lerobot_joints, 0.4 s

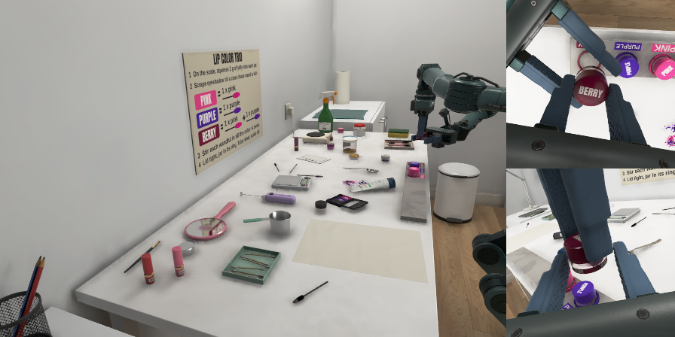R joints 53 57 -84 127 -49 -23 -70, 448 -47 114, 65 76 0, 76 -65 0, 46. L joints 97 5 -85 81 -85 97 -113, 448 -47 141, 1 1 -100, 17 99 1, 33. Torso joints 258. Base. Camera 467 1334 458, 41 -85 -32, -91 -42 -5
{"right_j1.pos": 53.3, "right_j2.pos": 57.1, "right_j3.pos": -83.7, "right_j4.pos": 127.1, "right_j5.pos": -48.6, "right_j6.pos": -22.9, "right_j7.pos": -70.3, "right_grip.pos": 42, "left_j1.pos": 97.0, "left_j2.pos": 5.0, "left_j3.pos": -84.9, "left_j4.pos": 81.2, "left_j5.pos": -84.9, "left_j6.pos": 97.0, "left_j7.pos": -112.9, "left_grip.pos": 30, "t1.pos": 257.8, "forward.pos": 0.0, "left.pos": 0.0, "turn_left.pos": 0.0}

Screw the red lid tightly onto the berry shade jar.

{"right_j1.pos": 51.0, "right_j2.pos": 59.6, "right_j3.pos": -81.1, "right_j4.pos": 127.7, "right_j5.pos": -52.2, "right_j6.pos": -19.2, "right_j7.pos": -66.5, "right_grip.pos": 42, "left_j1.pos": 97.0, "left_j2.pos": 5.0, "left_j3.pos": -84.9, "left_j4.pos": 81.2, "left_j5.pos": -84.8, "left_j6.pos": 97.0, "left_j7.pos": -112.7, "left_grip.pos": 1, "t1.pos": 257.8, "forward.pos": 0.0, "left.pos": 0.1, "turn_left.pos": 0.0}
